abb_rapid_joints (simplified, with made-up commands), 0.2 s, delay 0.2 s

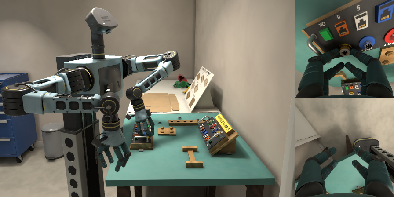R joints 104 93 -108 122 87 -86 -145, 364 -390 112, 0 0 -100, -99 11 0, 38, tips 18 -27 131, 19 27 131, -19 26 131, -19 -26 131. L joints 100 11 -116 130 -115 76 -144, 312 11 56, 33 1 -95, -5 100 0, 24, tips 19 20 131, 19 -20 131, -19 -8 128, -19 8 127. Torso joints 721. Base. Camera 819 -1060 561, -41 87 -26, 91 42 -3
T_ROB_R: MoveAbsJ [103.8,93.3,-108.4,122.2,86.8,-86.5,-144.7], v10, fine, tool0;
T_ROB_R: g_MoveTo 37.7;
T_ROB_R: Set_thumb [18.3,-26.9,130.7];
T_ROB_R: Set_index [18.6,27.1,131.1];
T_ROB_R: Set_middle [-18.6,26.3,130.8];
T_ROB_R: Set_ring [-18.6,-26.5,130.7];
T_ROB_L: MoveAbsJ [100.3,11.3,-116.0,129.8,-114.7,75.6,-143.6], v10, fine, tool0;
T_ROB_L: g_MoveTo 23.6;
T_ROB_L: Set_thumb [18.6,19.9,130.9];
T_ROB_L: Set_index [18.6,-19.9,131.4];
T_ROB_L: Set_middle [-18.6,-8.2,127.5];
T_ROB_L: Set_ring [-18.6,8.2,127.5];
Set_torso [720.6];
Set_base [0.0,0.0,0.0];

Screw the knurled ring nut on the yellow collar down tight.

T_ROB_R: MoveAbsJ [103.9,93.4,-108.4,122.2,86.8,-86.5,-144.7], v10, fine, tool0;
T_ROB_R: g_MoveTo 37.8;
T_ROB_R: Set_index [18.6,27.6,131.1];
T_ROB_R: Set_middle [-18.6,26.6,130.8];
T_ROB_R: Set_ring [-18.6,-26.3,130.8];
T_ROB_L: MoveAbsJ [100.9,11.9,-116.5,130.5,-115.5,74.1,-147.3], v20, fine, tool0;
T_ROB_L: g_MoveTo 30.5;
T_ROB_L: Set_thumb [18.6,23.2,130.9];
T_ROB_L: Set_index [18.6,-22.8,131.4];
T_ROB_L: Set_middle [-18.6,-15.9,128.4];
T_ROB_L: Set_ring [-18.6,15.4,128.3];
